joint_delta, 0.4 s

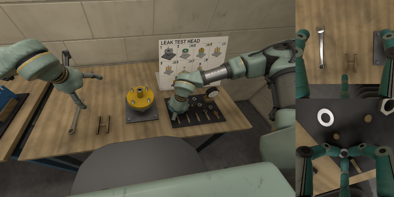R joints 96 42 -124 120 -122 73 29, 408 -209 828, 0 0 -100, -87 -50 0, 17, tips 0 -18 133, 14 8 133, -14 8 133. L joints 107 51 -101 132 -138 97 -7, 478 215 1030, 48 0 -88, 43 -87 23, 142, tips 0 82 147, 71 -41 147, -71 -41 147. Torso joints 363. Base. Head -8 52. Camera 101 -10 1391, 61 -9 -79, -14 -99 0

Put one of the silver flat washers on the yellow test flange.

R560492533553492540541485t500505497i492496495m507496495 L500500500500500500500499t500500500i500500500m501500500 B500500500
